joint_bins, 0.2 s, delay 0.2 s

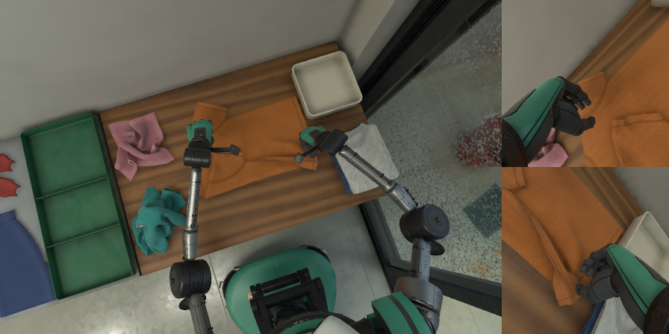R joints 68 43 -58 85 59 -80 25, 582 -218 37, -32 -5 -95, 93 16 -32, 22, tips 15 28 124, 21 65 125, 4 65 125, -13 66 122, -28 67 109. L joints 67 8 -34 59 26 -71 12, 716 91 81, 0 0 -100, -98 22 0, 22, tips 15 -28 125, 21 -65 125, 4 -66 126, -12 -66 121, -28 -68 109. Torso joints 205. Base. Camera 409 47 1164, 16 -5 -99, -30 -95 0

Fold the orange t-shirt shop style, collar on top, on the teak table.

126 133 129 138 123 129 138 60 128 128 128 128 128 128 128 128 128 128 128 128 128 128 128 128 128 128 129 128 128 128 58 128 128 128 128 128 128 128 128 128 128 128 128 128 128 128 128 128 128 128
